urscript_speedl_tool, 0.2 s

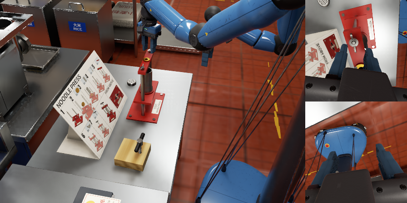R 266 753 1243, 0 100 0, 40 0 92, 74. L -11 680 1214, -1 100 1, 82 1 -57, 34. Base. Camera 1698, 0 63 77, 100 -1 0

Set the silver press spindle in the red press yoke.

speedl(in_tool([0.000, 0.000, 0.000, 0.00, 0.00, 0.00]), a=5) # right
rq_move(53) # right
speedl(in_tool([-0.197, 0.088, -0.066, 0.09, 0.01, -0.24]), a=5) # left
rq_move(134) # left
set_base([0.000, 0.000, 0.00])
